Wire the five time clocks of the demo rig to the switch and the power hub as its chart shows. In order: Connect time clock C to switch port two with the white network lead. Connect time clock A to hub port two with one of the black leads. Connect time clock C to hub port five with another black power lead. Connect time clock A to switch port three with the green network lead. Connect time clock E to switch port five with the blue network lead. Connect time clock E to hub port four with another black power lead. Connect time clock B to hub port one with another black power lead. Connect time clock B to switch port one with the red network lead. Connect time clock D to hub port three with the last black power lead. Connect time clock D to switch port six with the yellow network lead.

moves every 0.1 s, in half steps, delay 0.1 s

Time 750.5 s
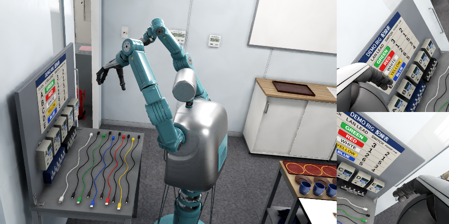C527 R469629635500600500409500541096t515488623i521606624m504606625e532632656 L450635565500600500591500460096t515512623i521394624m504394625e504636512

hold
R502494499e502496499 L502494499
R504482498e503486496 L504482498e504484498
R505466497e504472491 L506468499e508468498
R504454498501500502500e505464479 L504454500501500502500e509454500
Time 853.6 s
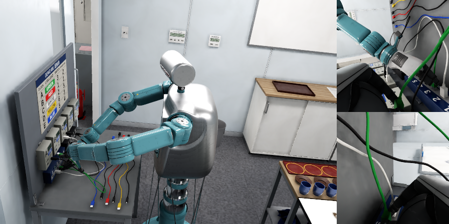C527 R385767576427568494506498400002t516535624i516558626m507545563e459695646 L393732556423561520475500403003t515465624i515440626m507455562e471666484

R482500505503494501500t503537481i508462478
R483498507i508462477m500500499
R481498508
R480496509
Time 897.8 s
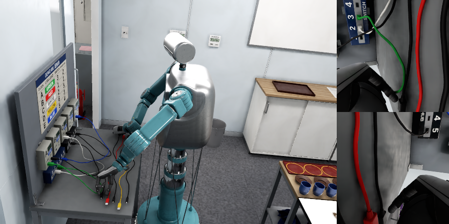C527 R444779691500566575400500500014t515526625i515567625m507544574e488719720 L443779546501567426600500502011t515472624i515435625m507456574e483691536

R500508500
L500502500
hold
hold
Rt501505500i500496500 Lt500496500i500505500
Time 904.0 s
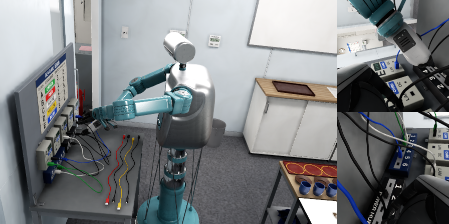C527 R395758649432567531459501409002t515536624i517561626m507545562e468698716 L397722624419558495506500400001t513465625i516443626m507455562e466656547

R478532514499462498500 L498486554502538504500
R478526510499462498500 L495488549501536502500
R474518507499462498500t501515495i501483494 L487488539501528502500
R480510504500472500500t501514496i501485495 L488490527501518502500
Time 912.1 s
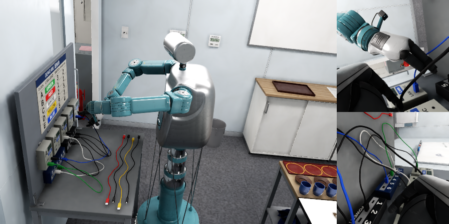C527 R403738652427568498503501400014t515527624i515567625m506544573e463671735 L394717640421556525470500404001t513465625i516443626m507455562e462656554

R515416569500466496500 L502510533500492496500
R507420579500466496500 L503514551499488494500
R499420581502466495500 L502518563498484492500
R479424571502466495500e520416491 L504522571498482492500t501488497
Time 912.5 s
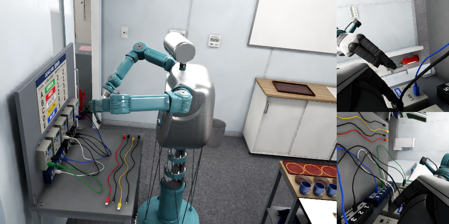C527 R407720665431570481527500404014t515527624i515567625m506544574e468645744 L395719646421558520475500403001t513465625i516443626m507455562e459656560

R460434556502468495500e506466490 L505528572498480492500
R449454540503474494500e490504485 L502534570498480492500t501487496i502512496
R446470523503482496500e480522479 L498538567500482491500t502485495i503514495
R465486510e485518485 L494542560500484491500t503484494i503516494
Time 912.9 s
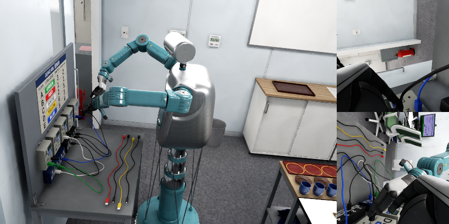C527 R401706676439572467548500412014t515527624i515567625m506544574e470635742 L395725661423563508489500401001t512465625i516443626m507455562e455655578

L490544553499486494500t503482494i502518493
L490538549500492496500t504482493i502519492e505542559
L488532541e508544544
L480524529e509538536
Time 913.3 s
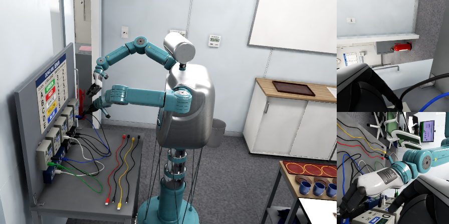C527 R397705678441573465551500414014t515527624i515567625m506544574e468637741 L393734673426567501499500400000t511464624i516443626m507455562e455662594

L474516519t505482494e508528532
L474508507t505487496i499513495e505518522
L480504502t506492498i498509497e505510513
L488502500
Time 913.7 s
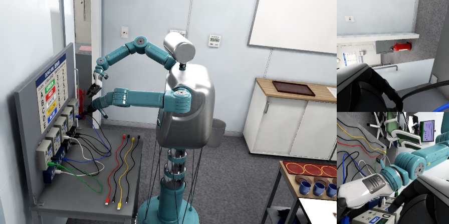C527 R397705678441573465551500414014t515527624i515567625m506544574e468637741 L389738677426567501499500400000t510463624i519444626m507455562e457668601

L496500500
hold
hold
hold
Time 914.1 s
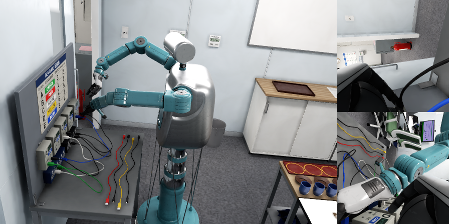C527 R397705678441573465551500414014t515527624i515567625m506544574e468637741 L387738677426567501499500400000t514464624i516442626m507455562e457669602

R500498500
Re500502500 L500498500e495500496
R500498500e501506502 Le491502491
Re504510503 Le490502490
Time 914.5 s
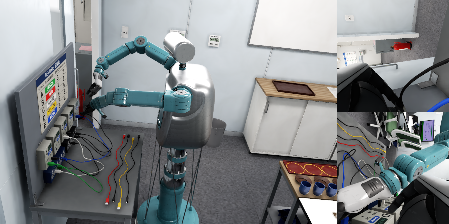C527 R397704678441573465551500414014t515527624i515567625m506544574e468637741 L387738677426567501499500400000t514464624i516442626m507455562e457669602

Re504512503 Le488500491
R500500500e504512503 Le489502492
Re502512504 L500500500t501491497i501511496e492502493
R500500500e501508502 L499500498e495502496
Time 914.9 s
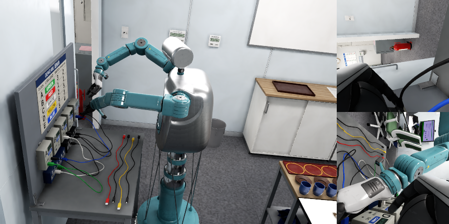C527 R397705678441573465551500414014t515527624i515567625m506544574e469639741 L387738677426567501499500400000t514464624i516442626m507455562e455669600

Re500506500 Le497502499
hold
hold
hold
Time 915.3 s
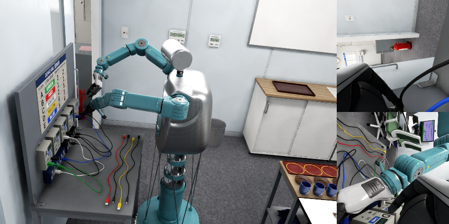C527 R397705678441573465551500414014t515527624i515567625m506544574e469640742 L387738677426567501499500400001t514465624i516443626m507455562e454669599

hold
L498500501504498498500
L498500501507498496500
L498500501509498495500
L498500501509498495500e497518490
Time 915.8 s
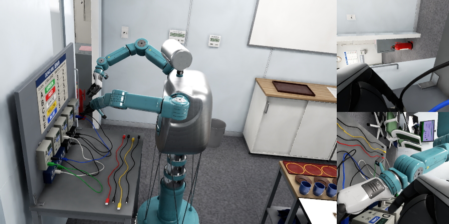C527 R397705678441573465551500414014t515527624i515567625m506544574e469640742 L387738677427568502500502400001t514465624i516443626m507455562e454670598

L496500500
L495500498e499508498
L493498499e500506500
L493500499500502500500e501504502
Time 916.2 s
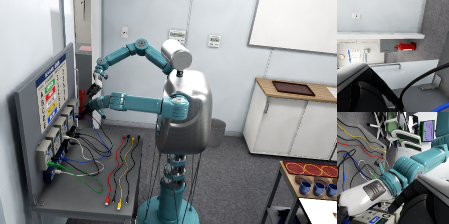C527 R397705678441573465551500414014t515527624i515567625m506544574e469641742 L386738677428570504501506400001t514465624i516443626m507455562e454672597

L493500499e501500502
L493500499500504500500e501500502
Lt500488497i502511497
L495500498t500487496i502512496
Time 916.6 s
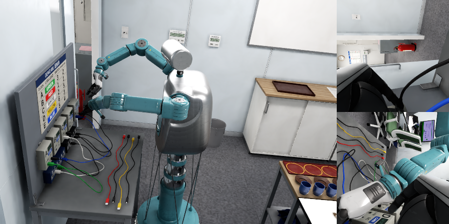C527 R397705678441573465551500414014t515527624i515567625m506544574e469641742 L385738677428570505499506400001t514465624i516443626m507455562e454673597

Lt500485495i502514495
Lt501484495i503517494
Lt500482494i503518493
Lt501481493i504519492
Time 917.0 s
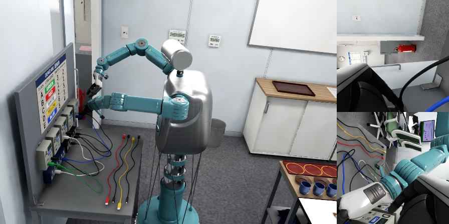C527 R397705678441573465551500414014t515527624i515567625m506544574e469641742 L385738677429570506499506400000t514464624i516443626m507455562e454673597

Li503519492
L497500499
L498502501497504499500t503474489i501525488m500500501
L493504499493508499500t505467484i507533482
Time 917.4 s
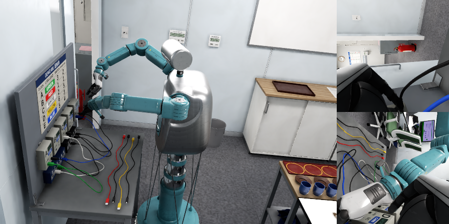C527 R397705678441573465551500414014t515527624i515567625m506544574e469641742 L385738677429570505498506400000t513464624i516444626m507455562e454672598

L490500499491512500500t505466484i507534482
L486498499492510502500
L483498498495506503500
L484500495
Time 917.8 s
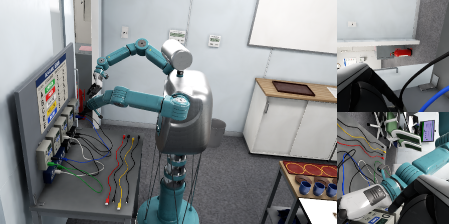C527 R397705678441573465551500414014t515527624i515567625m506544574e469641742 L384738677429570507492501400000t514464624i516444626m507455563e455667603

L483498493
L481496494
L483498498
L487500500
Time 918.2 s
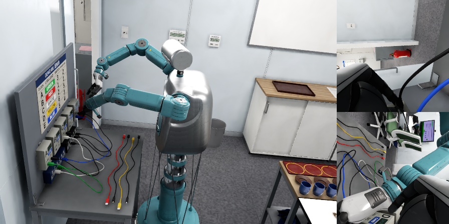C527 R397705678441573465551500414014t515527624i515567625m506544574e469641742 L383738677429570507490500400000t514464624i516444626m507455563e456666606

L486502499
L485504497
L485504494
L485502494
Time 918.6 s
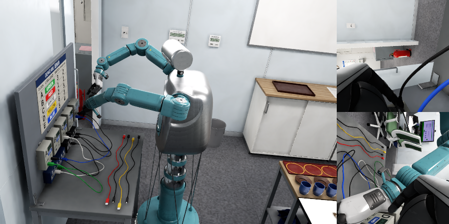C527 R397704677441573465551500414014t515527624i515567625m506544574e469641742 L383738677429570507490500400000t515464624i516444626m507455563e456666607

L488502495500498500500
L492504498503494501500
L496504502504490500500
L497504504507488501500e493538467
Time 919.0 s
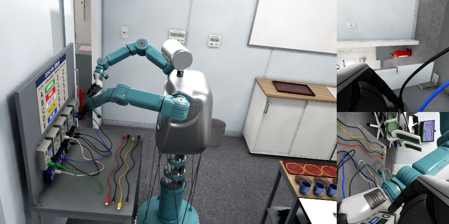C527 R397705678441573465551500414014t515527624i515567625m506544574e469641742 L383738677429570506492501400000t515464624i516444626m507455563e456667605

L496502502507490501500e493542467
L495500498
hold
hold
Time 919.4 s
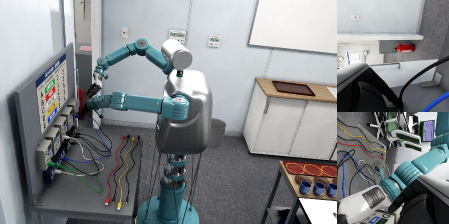C527 R397705677441573465551500414014t515527624i515567625m506544574e469641742 L383738677429570505499505400000t513464624i516444626m507455563e454673600

hold
L497502499e500508496
L500500500e499512489
L502500499e497512490
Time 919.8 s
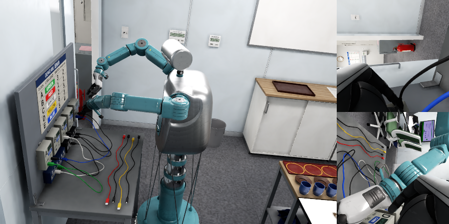C527 R397705678441573465551500414014t515527624i515567625m506544574e469640742 L383738677428570505499505400000t513464624i516444626m507455563e454673599

L503500501e499508494
L503500501t503469486i506532483m500500499e500506496
Lt502476490i504525488e498502501
Lt502484494i503518493
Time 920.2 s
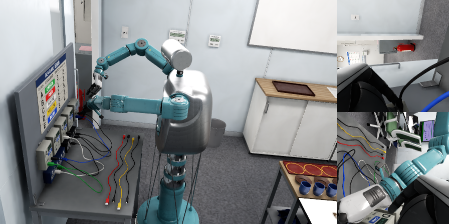C527 R397705678441573465551500414014t515527624i515567625m506544574e469640742 L383738677428570505499505400000t512464624i516444626m507455563e454675597

Lt503480493i503521491
Lt503477491i503524489
Rt500499500 Lt502482494i502518493
L500500500t501495498i501505498
L498498501t500501500i500499500e500504500
Lt500501500i500499500e501506497
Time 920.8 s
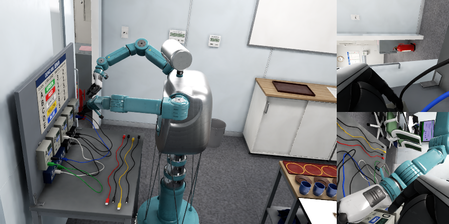C527 R397705678441573465551500414014t515526624i515567625m506544574e469641742 L383738677428570505499505400001t512465624i517443626m507455562e454675597

R504502500 L500498500t500501500i500498500
R519508501e509502516 L502496499t500502500i500498500e499506494
R533512502e516506530 L509492500t500506499i499493499m500500502e499510485
R538516502500506500500e522506536 L527486499t502507500i499492499m500501505e497512470
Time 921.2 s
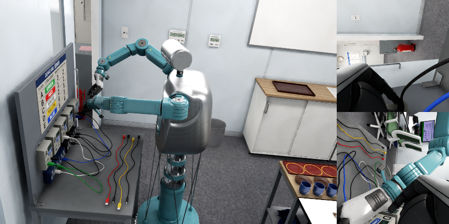C527 R399706678441573465551500414015t515526624i515567625m506544574e470641743 L384737677428570505499505400005t512468624i517441626m507455562e454676597

R531518503500514500500e523502533 L540476494497496499500t503504500i499495499m500501508e497510456
R522518506500522500500 L542466477497484499500i499498500m500500505e497510449
R512518509499528503500 L537462459498472501500t501499500m500500502
R510524510501528502500i500501500 L535456447499464503500m500500502
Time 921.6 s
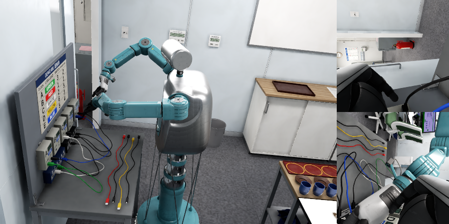C527 R405709679435571474537500407015t515526624i515567625m506544574e476641751 L393732672428569496509503400012t514472624i516434626m507456569e454680585

R511532512502528499500 L536456437500462500500
R510538518502530499500 L538464424502464499500m500500502
R508544523504530500500i502487499 L539470413502464499500m500500502e506490440
R511546524504530500500i503480499 L536480403504464498500m499500502e508490436
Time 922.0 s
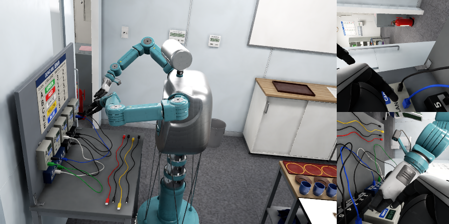C527 R406712682431571486519498402019t515526624i514575626m506544574e478640753 L400726658429567477533503406011t515472624i516434626m507456571e454681578

R509526516504530503500i501494499 L538508402502466495500m499500502
R513522516503528501500i500499500 L535518401500468496500m500500502
R514520517501528502500i500502500 L536520403498468496500
R515520519501528502500 L538520404496468497500e517508452
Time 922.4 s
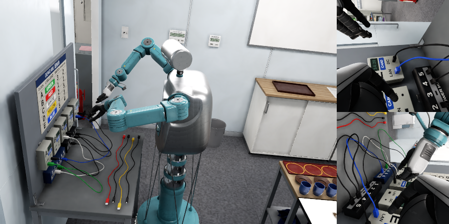C527 R409718686429570501498500400014t515526624i515565625m506544574e479642755 L407726637437568462554504416011t515472624i516434626m506457574e457681565

R516522521501528502500e505528518 L541520404495468496500e519506455
R518522520501528502500e505538522 L541520404496468497500e522508454
R520522523501530502500e505542522 L545522407496470497500e525510454
R522522524501530502500e506542519 L548522408496470497500
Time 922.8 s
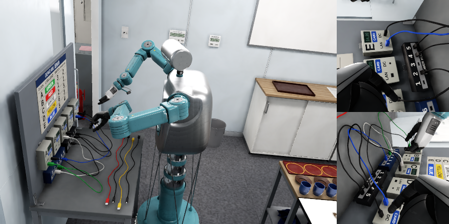C527 R413723692431569519474500403014t515526624i516567625m506544574e480649760 L417730614449567447574503433011t515472624i516434626m507456574e463684551

R524522523502528504500e506546519 L549520410495472496500
R525520525502528504500e506546519 L550520413496478497500
R526520527501528502500e509548516 L554522420496486497500
R531522528501530502500e508550514 L553522430
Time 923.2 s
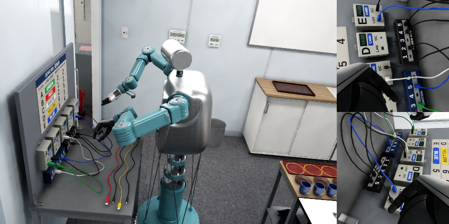C527 R418727697434568532456500410014t515526624i516567625m506544574e481656763 L427733597458567439583501444011t515472624i516434626m507456574e468685543

R534522529501530502500e506544511 L544518446
R533522527501528502500e504540507 L525512470
R536520524501524502500e503536501
R542524509501514502500 L500500500
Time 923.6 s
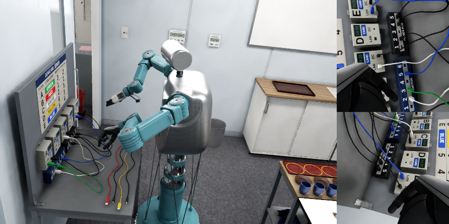C527 R425732704442567546439500421014t515526624i516567625m506544574e483666765 L434736588459567438584500446011t515472624i516434626m507456574e476686534

R538522495
R523514492
hold
hold
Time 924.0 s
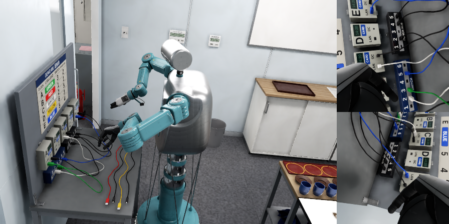C527 R432735704443567548436500424014t515526624i516567625m506544574e483671765 L434736588460567438584500446011t515472624i516434626m507456574e476686534

R500500500
R502494499e516528509 L500494500e514520497
R502480499e542552518 L501478502e537544493
R501464502e553552517 L503464501501500502500e553548496
R499456503e552540508 L502458499e556540502
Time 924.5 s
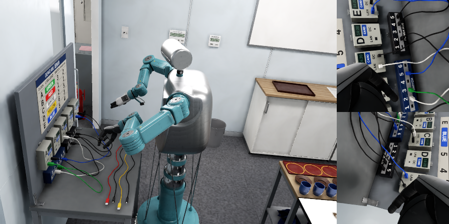C527 R432733703443567548436500424014t515526624i516567625m506544574e486677767 L434734588460567438584500446011t515472624i516434626m507456574e479690533

R498462501e547534502 L499462498e553536510
R498474501e541534496 L497474499e552538515
Re533538493 L499492498e541542516
Le522528511
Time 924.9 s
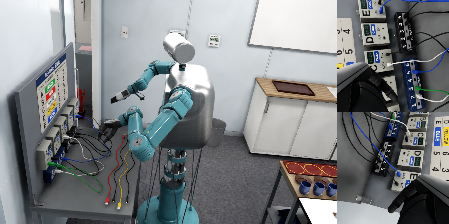C527 R432725703444567548435500424014t515526624i516567625m506544574e496684768 L434726588460567438584501446011t515472624i516434626m507456574e491698534

L500500500500500500500
L498498501
R500500500
B500502500
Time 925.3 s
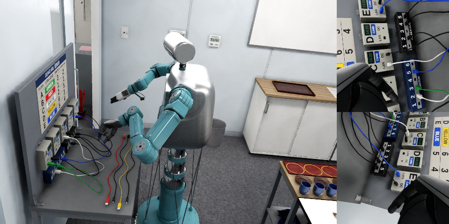C527 R432725704443567548436500424014t515526624i516567625m506544574e498687767 L434726588460567438584500446011t515472624i516434626m507456574e493702536

B500510500
B499525500
L499500494500500500500 B498539500
R502498492502502499500 B498549501
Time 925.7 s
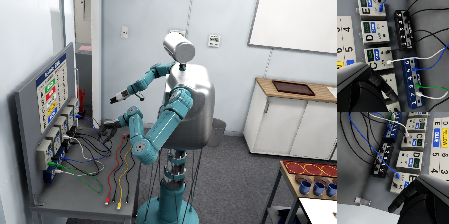C527 R432726700443567548436500424014t515526624i516567625m506544574e499687762 L434725584460567438584500446011t515472624i516434626m507456574e493702531

B498555501
R498500501500500500500 B499555500
B499550500
L501500502 B499541500
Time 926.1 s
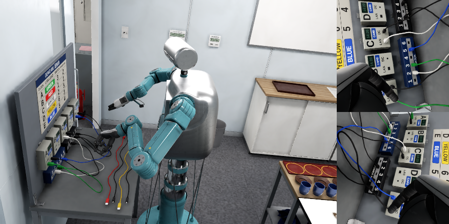C527 R432725675444567548435500424014t515526624i516567625m506544574e499687739 L435726559460567438584500446011t515472624i516434626m507456574e494702507

B499529500
B499513500
R500502504
hold
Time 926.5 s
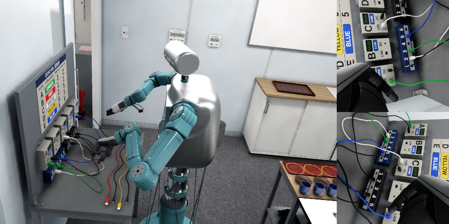C527 R433725660443567549435501424014t515526624i516567625m506544574e499687725 L435726545460567438584501446011t515472624i516434626m507456574e494702493

hold
hold
hold
hold
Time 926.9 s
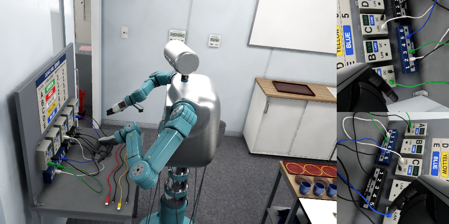C527 R433725662443567548435500424014t515526624i516567625m506544574e499687726 L435726546460567438584500446011t515472624i516434626m507456574e494702494

R513510500500512500500 L511516508
R527520499500524500500 L523532513500498500500
R534530504500532500500 L527544512500490500500
R534540513500538500500 L527550512500482500500
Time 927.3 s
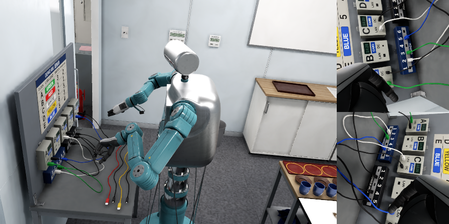C527 R436728662448567553429500429014t515526624i516567625m506544574e498691723 L438729547460567437585500447011t515472624i516434626m507456574e496704495

R530550522500540500500 L528552510500474500500
R528556530500538500500 L530552504500470500500
R527560537501538502500 L531556499500468500500
R528562542501540502500 L533558493500468500500
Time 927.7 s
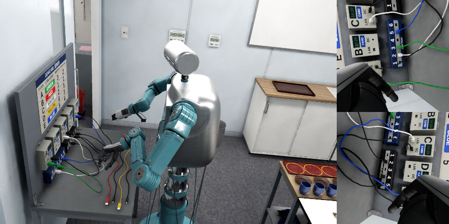C527 R443738667464567565412500452014t515526624i516567625m506544574e499700718 L444740549472567432593500462011t515472624i516434626m507456574e498712502

R528562546500540500500e517524489 L535562485499470498500e521526522
R530562547502538499500e516520491 L536564478499470498500e533528518
R532562546502538499500 L536564474500470500500e553536521
R535562543500538500500 L534560475500472500500e563536523
